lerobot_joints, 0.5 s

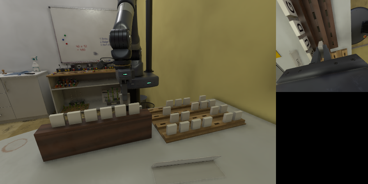R joints 14 44 83 0 54 -109, 528 -119 172, -1 0 -100, -100 -9 1, 12. Torso joints 534. Base. Camera 1018 -149 359, -93 17 -32, 19 98 -3
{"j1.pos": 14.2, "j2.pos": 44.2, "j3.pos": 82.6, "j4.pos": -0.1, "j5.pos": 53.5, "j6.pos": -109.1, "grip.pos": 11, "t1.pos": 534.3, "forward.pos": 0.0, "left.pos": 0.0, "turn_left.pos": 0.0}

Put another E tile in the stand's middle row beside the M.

{"j1.pos": 14.3, "j2.pos": 48.1, "j3.pos": 83.4, "j4.pos": -0.1, "j5.pos": 48.8, "j6.pos": -109.2, "grip.pos": 0, "t1.pos": 534.3, "forward.pos": 0.0, "left.pos": 0.0, "turn_left.pos": 0.0}
